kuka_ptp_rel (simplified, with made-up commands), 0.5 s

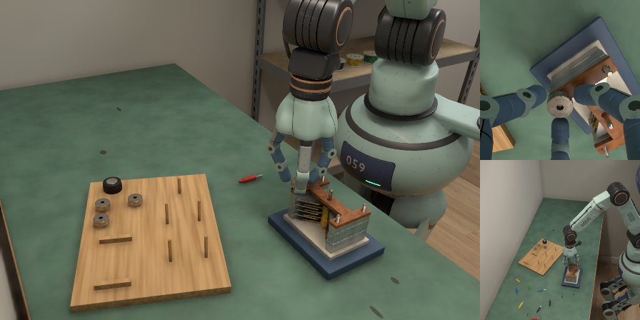R joints -12 13 114 -3 43 -89, 403 86 101, 0 0 -100, -22 98 0, 31, tips 0 -23 147, 20 11 146, -20 12 147. Torso joints 223. Base. Camera 890 457 497, -59 -62 -52, -74 67 3

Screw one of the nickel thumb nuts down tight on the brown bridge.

PTP_REL {A1 0.07, A2 0.18, A3 -0.32, A4 0.23, A5 0.52, A6 -64.82}
GRIP(30.8)
